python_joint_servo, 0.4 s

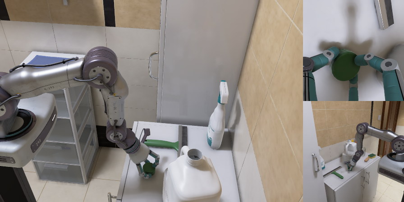R joints -11 67 114 -32 60, 483 82 34, 51 10 -86, 59 -76 26, 35, tips 0 -31 123, 8 5 116, -28 16 123. Torso joints 721. Camera 532 -557 835, -7 79 -61, 99 10 2
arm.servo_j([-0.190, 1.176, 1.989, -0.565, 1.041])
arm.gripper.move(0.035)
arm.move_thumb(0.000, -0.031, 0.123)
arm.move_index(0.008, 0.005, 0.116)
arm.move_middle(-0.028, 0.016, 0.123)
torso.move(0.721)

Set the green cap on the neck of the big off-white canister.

arm.servo_j([-0.189, 0.909, 2.108, -0.416, 1.040])
arm.gripper.move(0.020)
arm.move_thumb(0.000, -0.013, 0.117)
arm.move_index(0.008, 0.005, 0.117)
arm.move_middle(-0.005, 0.003, 0.114)
